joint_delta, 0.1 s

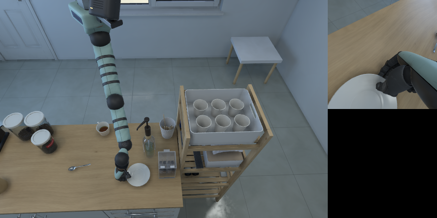R joints 24 45 27 25 -71 68, 536 -270 881, 21 44 -87, -39 -78 -49, 9, tips 15 38 124, 22 64 125, 5 60 126, -11 41 66, -27 38 59. Torso joints 440. Base. Camera 1016 -407 2142, -46 41 -78, 65 76 1

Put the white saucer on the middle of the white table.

R500500500500500500497t500504500i500501500m500500500r500500500l500500500 B500500500
